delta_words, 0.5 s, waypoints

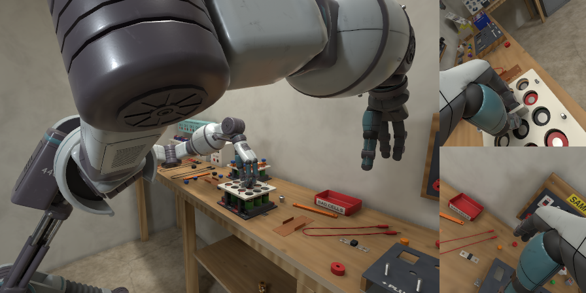R 376 152 551, 0 100 0, 78 0 62, 119, tips 21 -14 152, 30 130 154, 6 130 155. L 102 354 958, 1 100 -1, -53 1 85, 3, tips 22 -46 154, 29 -70 154, 6 -69 155. Base. Camera 464, -1 20 98, 100 3 0

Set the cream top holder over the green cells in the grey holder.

R right 0 L left 1 down 11 away 1 tipaway 0 open 1t500501500i500499500m500499500 B500500500
